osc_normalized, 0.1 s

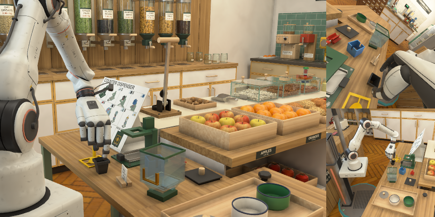R 495 158 88, 0 1 -100, -42 -91 -1, 44, tips 21 21 176, 22 112 178, 9 62 105, -14 57 94, -31 55 85. Base. Camera -333 -707 515, 79 57 -23, 58 -81 1

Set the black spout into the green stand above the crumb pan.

[0.001, 0.000, -0.043, 0.007, -0.009, 0.001, 0.44, 0.000, 0.006, 0.000, 0.000, -0.007, 0.000, 0.000, 0.000, 0.000, 0.000, 0.000, 0.000, 0.000, 0.000, 0.000, 0.000, 0.000, 0.000]
